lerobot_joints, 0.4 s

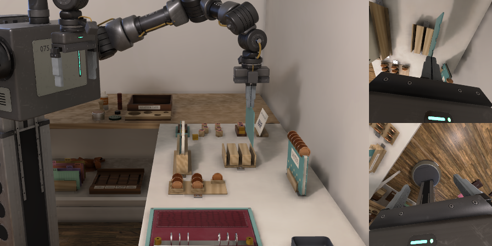R joints 135 28 -90 131 -77 44 -162, 352 -160 342, 0 0 -100, 0 -100 0, 110. L joints 117 27 -128 70 -75 30 -109, 628 343 202, 1 0 -100, 85 52 1, 1. Torso joints 689. Camera 1223 -1036 570, -50 82 -28, 85 52 0
{"right_j1.pos": 135.2, "right_j2.pos": 27.9, "right_j3.pos": -90.1, "right_j4.pos": 130.7, "right_j5.pos": -77.4, "right_j6.pos": 43.7, "right_j7.pos": -162.1, "right_grip.pos": 100, "left_j1.pos": 116.5, "left_j2.pos": 26.7, "left_j3.pos": -127.7, "left_j4.pos": 69.6, "left_j5.pos": -74.6, "left_j6.pos": 30.2, "left_j7.pos": -109.3, "left_grip.pos": 1, "t1.pos": 689.4}

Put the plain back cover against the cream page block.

{"right_j1.pos": 135.0, "right_j2.pos": 28.0, "right_j3.pos": -90.1, "right_j4.pos": 130.9, "right_j5.pos": -77.3, "right_j6.pos": 43.5, "right_j7.pos": -162.0, "right_grip.pos": 100, "left_j1.pos": 122.0, "left_j2.pos": 31.2, "left_j3.pos": -123.5, "left_j4.pos": 93.4, "left_j5.pos": -73.0, "left_j6.pos": 25.7, "left_j7.pos": -90.4, "left_grip.pos": 0, "t1.pos": 690.5}
